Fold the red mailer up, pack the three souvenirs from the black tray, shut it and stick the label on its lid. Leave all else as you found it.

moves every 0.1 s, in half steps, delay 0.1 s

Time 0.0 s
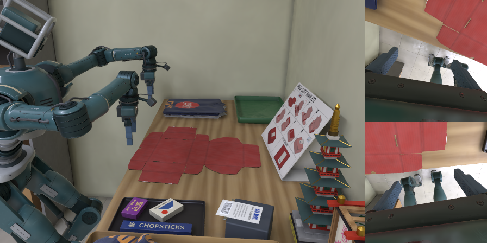C521 R453622526500600500504500400110e427579456 L460616636499600500504500400110e394571670

hold
B501502499
B502506496
B504511492
B507517488
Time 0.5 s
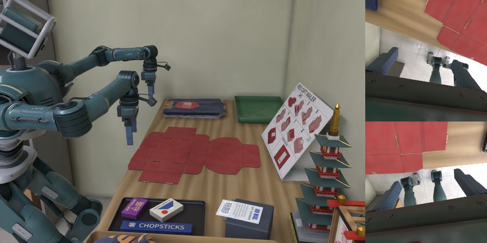C521 R453622526500600500504500400110e427579456 L461616636499600500503500400110e395571671

B510523484
B511528480
B513531478
B514533476
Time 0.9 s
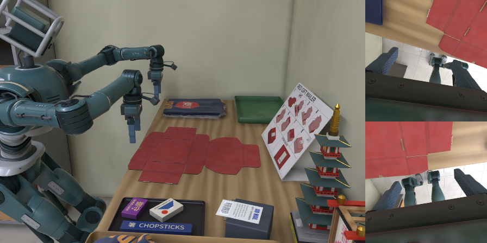C521 R456622531500600500498500400110e426579462 L469616641499600500498500400110e404571677

B514534475
B514535475
B515535475
B515534475
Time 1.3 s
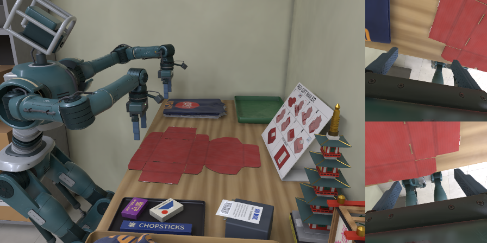C521 R460622538500600500491500400110e425579471 L482616646499600500491500400110e419571687

B514533477
B512530479
B510525482
B508520485
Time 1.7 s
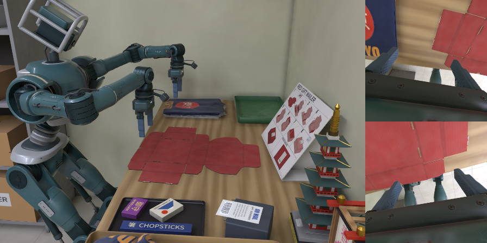C521 R465622544500600500484500401110e425579480 L494616651499600500484500401110e434571696

B506515489
B504510493
B502505496
hold
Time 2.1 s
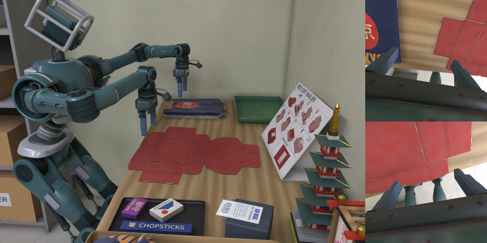C521 R467622546500600500481500402110e425579484 L499616652499600500481500402110e442571700

hold
hold
hold
R505490497515518495500 L501496474483490493500
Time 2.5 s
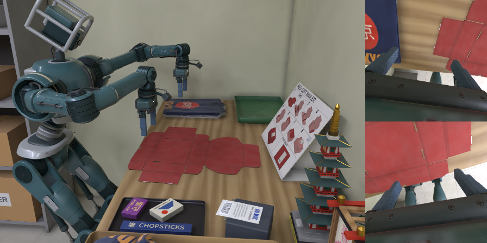C521 R467622546500600500481500402110e425579484 L499616652499600500481500402110e443571700

R509480494532536489500 L500490443464478486500
R508464489549552486500 L495476416446468484500
R506448489561562486500 L485460402433462488500
R502430490570566492500 L471440397423460499500
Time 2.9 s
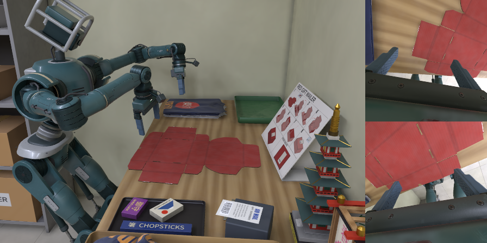C521 R468616545512596526455528415110e417581476 L498612638511595472497472404110e439573704

R495416491575566499500 L459424399419460508500
R490408490578562506500 L447412409419462520500e458514531
R482406489577556512500 L439408422423468531500e458512529
R471406489578550520500 L430406437427474544500e461512526
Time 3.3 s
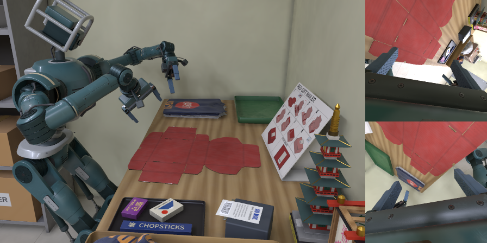C521 R467598543533570563426560472110e398586463 L489596618518568429527427438110e431578711

R463408489578542528500 L424410450434480553500e464512522
R456404498582530539500 L418408459436488566500e469510517
R452404510585518546500 L421406466438498576500e478510512
R454404516582508551500 L433408476443504579500e486510508
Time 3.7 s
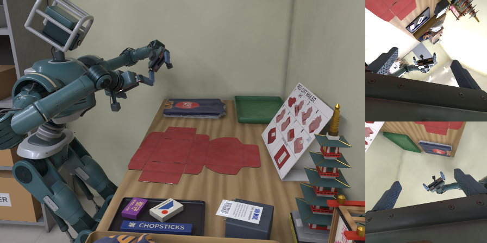C521 R458578541541535584412540527110e379587457 L472576607508532406566427481110e423580715

R460404517578498552500 L448408487449508580500e493506503
R469404515576490554500 L464406496451512581500e498504502
R476400508577486556500 L477402504451516583500e502506500
R485398495579482559500 L490402512453518585500e504506499
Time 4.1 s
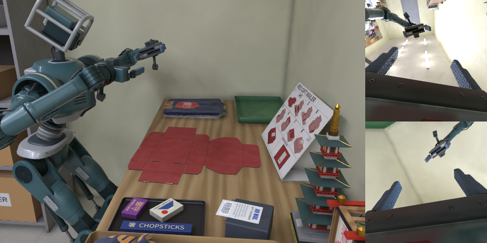C521 R450557544533497594407483533110e372588457 L462556605494495400597475495110e421581717

R491400484579480561500 L502402521452518587500e500502500
R501406470577480560500 L515408529453520585500e500504502
R509414459575480560500 L526416535454522585500
R520426453570478561500 L538430537457522584500
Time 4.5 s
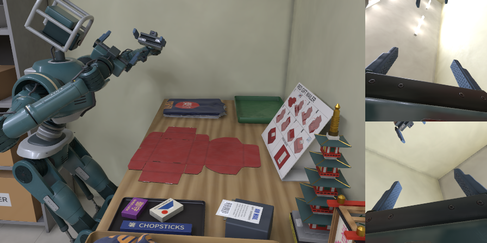C521 R449536540531459586425434495110e373590457 L463536610496458409592534480110e422582716

R529440448569478559500 L546444537461524582500
R536454445567478560500e506516501 L555458536463526585500
R544470445564476564497e504514501 L561470535464526587497
R549490454557474567500e510514504 L561492525471528586500
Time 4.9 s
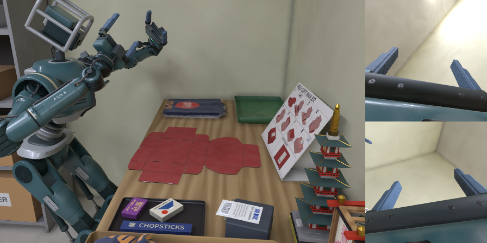C521 R456524528543437565465422448110e375593457 L474525618515437424550572451110e422583716

R553514467551474568500e510514504 L561514511479530586500
R556538481542476572500e498500500 L558538496486530589500
R554556495532478575500 L551554485492530590500
R547564500526480572500e485468495 L544564483497526587500e500500500
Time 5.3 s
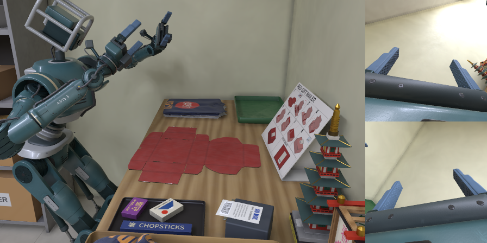C521 R467529523564446554515440421107e376595457 L486529619539446426486576437107e422583716

R543570499524484569500 L540570483498522583500
R536568502521490563500 L531570483499516575500
R530564505515492551500 L525564486499510561500
R523558506512496545500 L521560487501504553500
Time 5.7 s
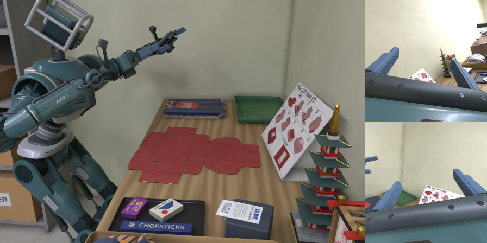C521 R476544523579472554546470417107e374590457 L494544615552472420438552441107e423584716

R521558508513498543500 L519560487501502551500
R525580510515500555500 L517580483501500565500
R528608513518500570500 L518608479502498582500
R525634521518504582500 L512634478508494593500
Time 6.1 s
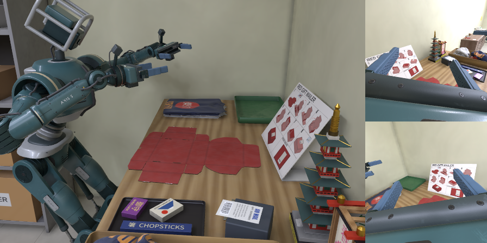C521 R481560525584498554553499416107e376591457 L498560611558498419421520443107e424584715

R516648525513510588500 L504650478514488596500
R502650525505514586500e549500511 L491654482518482593500
R490648525500514581500 L480650488522480585500
R475650528496516581500 L464648496529476580500
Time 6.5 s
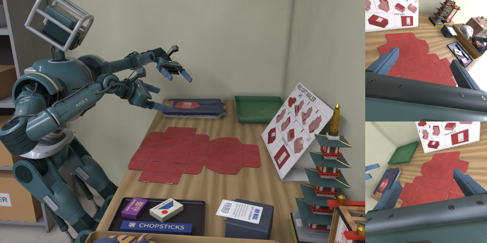C521 R483591530575546549535535413107e386593459 L497592607551545427430472434107e431584711

R463648528490518579500 L453648500535474575500
R449640525481518576500 L442642506540474570500
R437634523475516573500e565506532 L433636513545474565500e549492454
R429618520470514566500 L427618520549476555500e545490453
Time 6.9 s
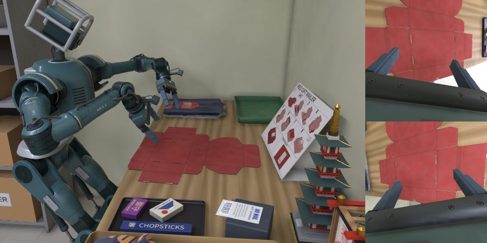C521 R474622536542584534501537407107e399595464 L487623608527584453464463414107e441586703

R426600515467510559500 L426598526551482546500
R435576511469506547500 L437574523545488534500
R450552507476502534500 L452550520535494522500
R471528505486500520500 L472528511520498512500
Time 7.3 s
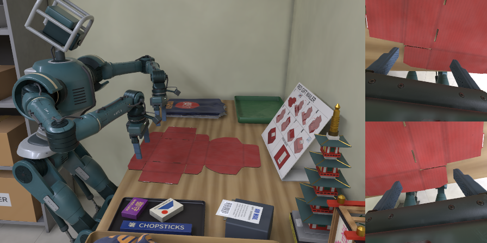C521 R460642539507599511484512402107e411597472 L472642613502599487483488402107e450586693

R489510502495498507500 L489510504
hold
L500500500500500500500
R500500500 L500502500
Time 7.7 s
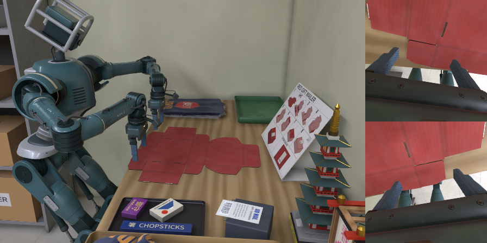C521 R457644540501600507484507401107e414598474 L470645614499600493484493402107e452586690

R500530502 L500532498
R500568502498500500500 L499566496502500500500e506524491
R500570502 L499568496e506522491
R500546500 L498544498
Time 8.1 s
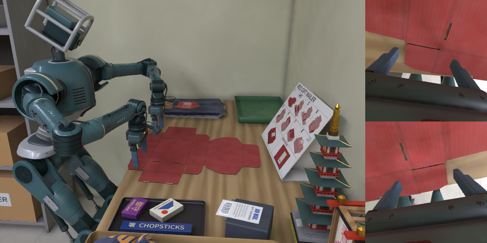C521 R457653540501600506484506401107e414601474 L470654613499600494484494401107e453589689

R500522500 L498522500
L500508500
hold
hold
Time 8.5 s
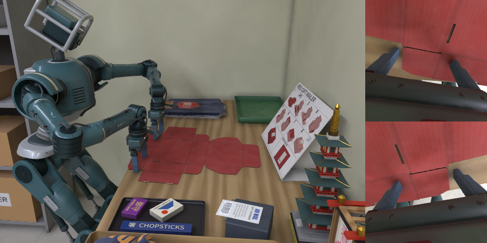C521 R457657540501600505485505401107e414603475 L469657613499600495484495401107e454591688

R502506511 L499506492
R503504517 L497504483
R502502521 L498502479
R503500517 L497502483
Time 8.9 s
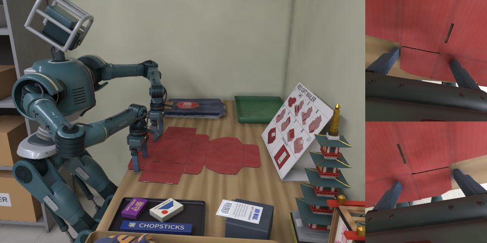C521 R458657541501600504484504401108e415603476 L469657612499600496484496401108e455591687

R502498513 L498498489
R502494511 L497494491
R502486511506500499497 L498486489494500501497
R502476513 L498478487
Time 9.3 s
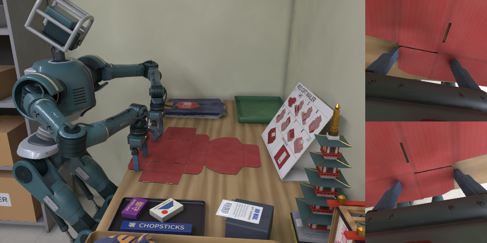C521 R458656542500600504484504401107e416604477 L469657611499600496485496401109e455591686

R501470516509500497500 L497470485492502501500
R502466521511500498500 L496466479490502500500
R504464525513498498500 L494464475487500502500
R505462531514498498500 L493462468485500503500
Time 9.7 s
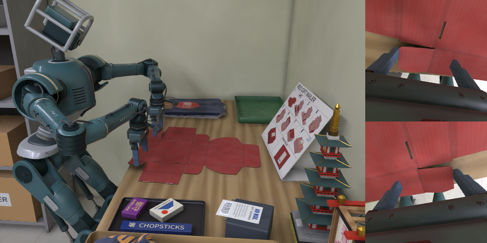C521 R458650543501600506484506402107e416602476 L469651610499600494485494401107e455589687

R506462536517500497500e506486501 L492462464481502503500
R507464540521500496500 L493464460479502502500
R506470544523498496500 L492470456477502504500
R508474548525498496485 L492474454475500506485e499496504
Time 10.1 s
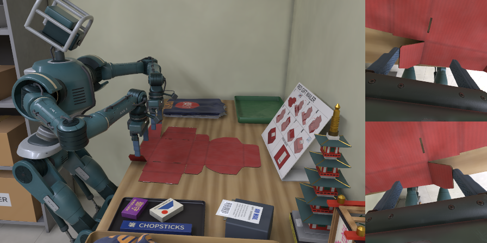C521 R459641548503599514484514402106e418598477 L468642605498599486485486402106e455587686

R508480546529498495500 L492482456471500505500
R507490542531498495477 L493492460468500507475
R506504536531500495500 L492504462470502507500
R506510534529500497481 L494512466473502505479
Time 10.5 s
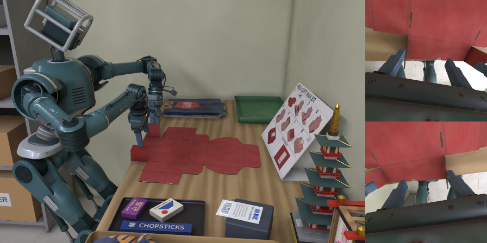C521 R460635556505595530485531406078e418598477 L467636597496595470485470406079e455586687

R507520530521500498500 L495522469477500504500
R505528527515500497494 L495530473485500503494
R505536529506500499500 L495538471494500501500
R503542529496500499500 L495540471502500498500
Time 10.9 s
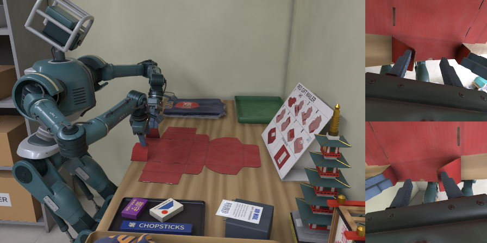C521 R461640562507590542485543411060e416604477 L466640591493591458486458410060e454591688

R502546521492500501500 L498546479506500499500
R502546511492500501500 L498546489508500499500
R502538502 L498538498
R500528500 L500528500
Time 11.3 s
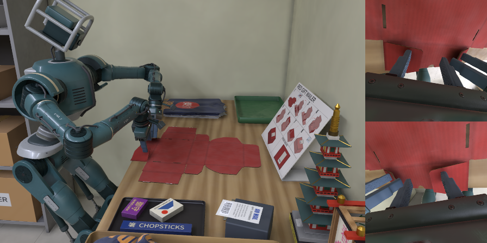C521 R462649566506593537485538409060e419607481 L465650587494593463485462409060e457594682

R500516498 L500516500
R501502496 L502502502
R499476484496500501500 L503476515504500499500
R495450469489500502511 L507452532511500498511e498460512
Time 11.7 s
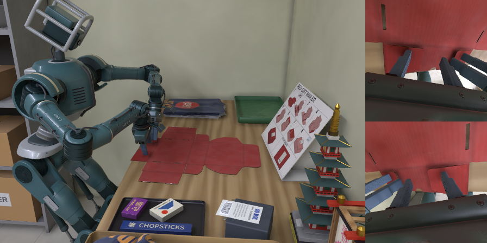C521 R461651565506593537485537408060e419609482 L465652588494593463485463408060e457596682

R494448452479498502500 L510448548521500498500
R501464439471500505518 L518464560529500495521
R524484431471500505500e510458500 L545482557529500495500
R552498434477500504510 L569498547523500498510
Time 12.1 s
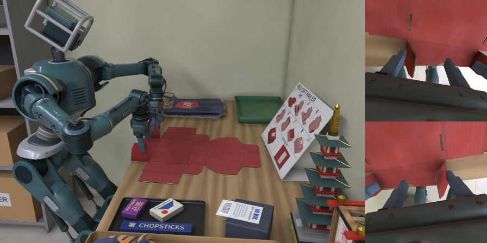C521 R462642554504598521484521404082e420601480 L469643598497598479484479404083e457588684

R579508443485500503500 L592508528514500498500
R595514454491500503507 L605516514508500499507
R601518459494500501500 L608518509506500499500
R601518459494500499507 L608518507507500497507
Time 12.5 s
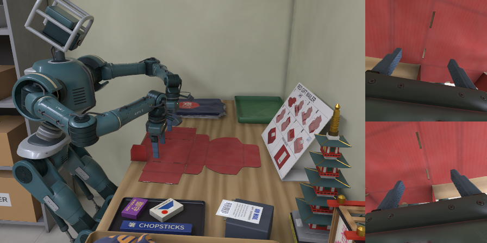C521 R479644543501599511484511402097e424597483 L489644604497599489484488402097e459587679

R603518457494500499500 L610518507505500497500e522504443
R603522459494500499500 L608522507504500499500e522506435
R589538469 L593538504504500499500e518516434
R569552478496500497500 L573552499e513526437
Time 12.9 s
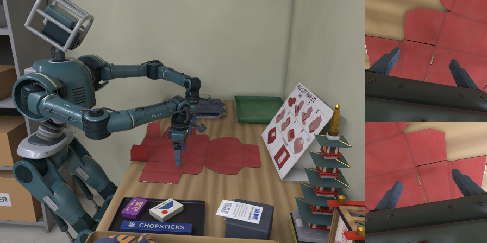C521 R500648534500600507484507402104e432596494 L512649605498600493484492402104e463588668

R539550489 L541548497503500496500
R514538498 L514536498
R502520500 L502520498
L500508498498500500503
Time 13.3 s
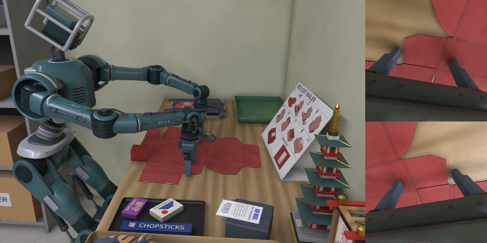C521 R507656532501600506484506401104e436599503 L519657605499600495484494401103e465593658

R502508502500500500500
R502508502500500500503
hold
hold
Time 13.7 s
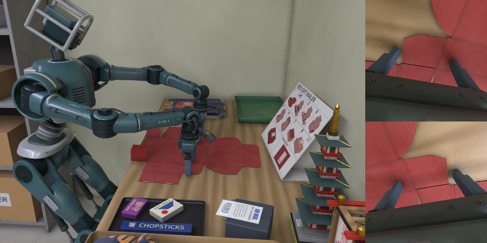C521 R507656532501600505484505401106e436599503 L519657605499600494484494401106e465593658

R503506507 L499506492
R503504515 L499504484
R505502519 L498504479498500500500
R503502517 L497502483
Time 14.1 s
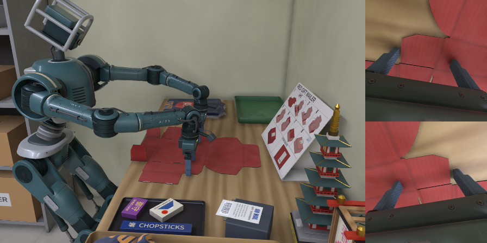C521 R508657533501600505484505401107e437599504 L519657604499600495484495401107e465593657

R502498511 L498500489
R503494509 L498494489
R502486511504498499500 L498486489496500501500
R500480512506498499497 L496480487494500501497
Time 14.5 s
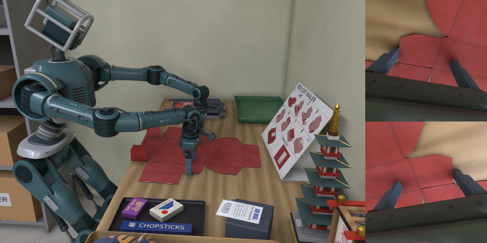C521 R508656534501600505484505401107e437599505 L519656603499600495485495401107e465593656

R502472514 L497474485
R503468519506500499500 L495468481492502501500
R503464527511500498500 L494462475489502502500
R503464531514498498500 L493462468487500502500
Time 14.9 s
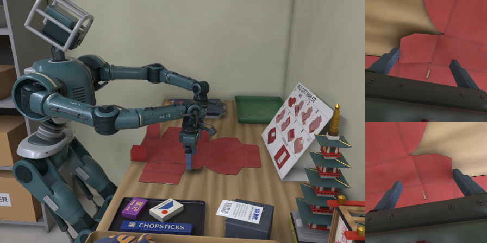C521 R508650535501600506484506402105e437597504 L519651602499600493485493401105e465591657

R504464537517498497500 L492462464484500501500
R505466541519500497500 L491466460481502503500
R506468548523500498500 L492470456479502504500e500490500
R508474548525498498486e503494505 L490474452477502506486
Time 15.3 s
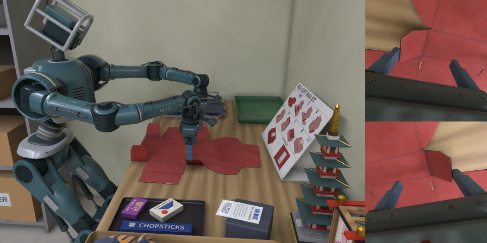C521 R509641540503599515484515402105e437594504 L518642597498599485485485402105e465588657

R506482546527498497500 L492482454473500505500
R506492544527500495478 L493490458471500505474
R506504538529500497500 L494504464473500505500
R506512534527500497481 L494512466475500506479
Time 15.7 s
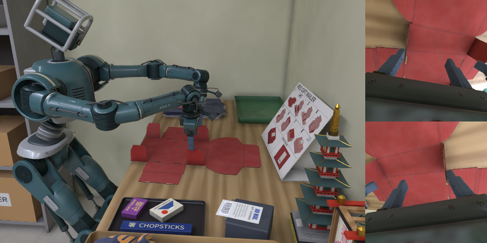C521 R510635548505595531485531406078e438593504 L517636589496595469485469406080e465586658

R505522529521500498500 L493522468479500504500
R505530527514500498493 L493530470485500503493
R505542527504500501500 L495544471496500501500
R505542529496500499500 L495544469502500498500
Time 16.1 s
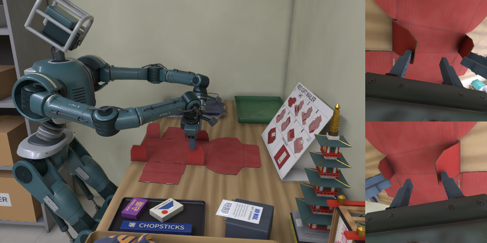C521 R511640554506590542486543411060e437598504 L516640583493591458486458411060e465591658

R502546523492500501500 L496548479508500499500
R502548511492500501500 L498546489508500499500
R502538502 L501538496
R500528500 L500530500
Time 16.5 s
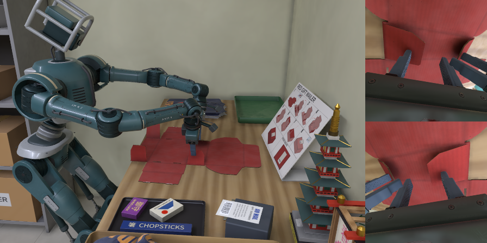C521 R512649558506593537486538408060e438601509 L515650579494593463485462409060e465595653

R500516500
R500502498498500502500 L501502504502500500500
R498476486496500501500 L503476517504500499500
R495450469492500501510 L505450531509500497510
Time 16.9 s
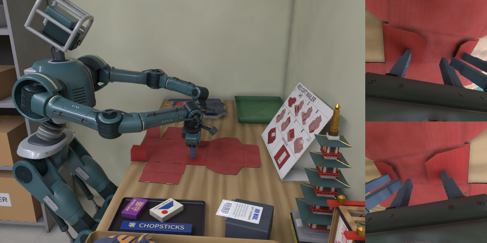C521 R511651558505593536486537408060e438602510 L515652580494593464485463408060e465597652

R490448454481500503500 L506448546519500497500
R483464444471500505523e497460481 L500464557529500497518
R463484445471500505500e489472461 L483484564531500495500e496464532
R440494451475500504517 L458494566525500496516e492472555
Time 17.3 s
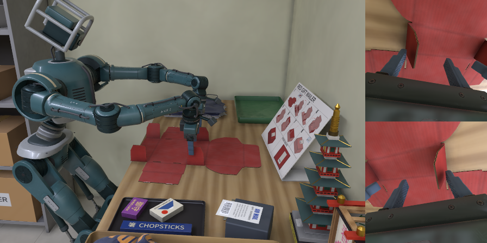C521 R509642547504598521485522403082e438596506 L516642590497598478485478404083e465590655

R420502459481500503500 L436502562519500497500e486484571
R413510466487500504508 L429510559513500498508e481494574
R422518450493500503500 L441518571508500499500e476502579
R437522430495500503504 L462522587506500501504e470504580
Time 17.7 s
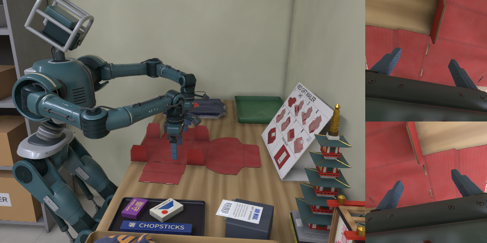C521 R492643539502600509485509402100e431595492 L503644604499600491484491402100e463586669

R448524416 L475524597e464506579
R454528417498500502500 L481528594502500500500
R464540429 L488540579502500500500
R476550451 L495550552
